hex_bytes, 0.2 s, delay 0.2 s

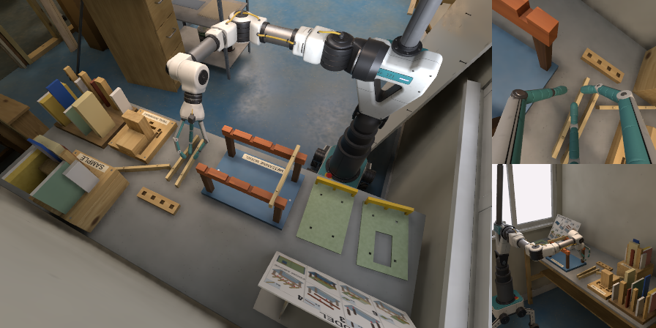R -247 796 533, -19 85 -49, -92 1 38, 30, tips 0 -21 199, 18 10 199, -18 11 199. Base. Camera 927, -4 85 52, 100 5 0

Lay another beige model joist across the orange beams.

7C481A8DE800800800D52800800800800800800800800800800800800
